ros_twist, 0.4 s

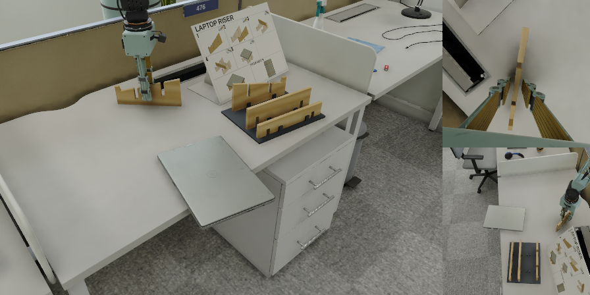R 638 -297 56, -1 1 -100, 73 -68 -1, 34. Camera 1741 -855 718, -61 51 -61, 63 77 0

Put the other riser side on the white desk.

twist: {linear: {x: -0.002, y: 0.001, z: 0.034}, angular: {x: 0.00, y: 0.00, z: 0.00}}
gripper: {position: 0.034}
